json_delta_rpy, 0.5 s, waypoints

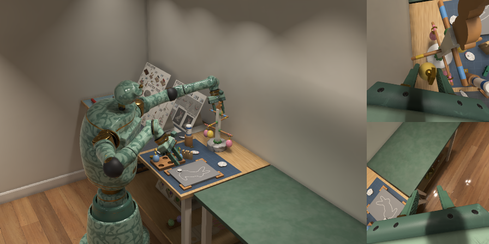R 486 -254 314, 60 -1 -80, -2 -100 0, 46. L 572 562 227, 31 -25 -92, -87 -47 -17, 42. Base. Camera 914 -1970 1368, -21 88 -43, 97 23 0

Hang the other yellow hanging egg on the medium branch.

{"right": {"position": {"x": 0.0, "y": 0.1, "z": -0.1}}, "left": {"position": {"x": 13.8, "y": 9.3, "z": -51.1}, "rotation": {"roll": -8.7, "pitch": 3.8, "yaw": 21.7}, "grip": 0.36}, "base": {"forward": -0.1, "left": 0.0, "turn_left": 0.0}}
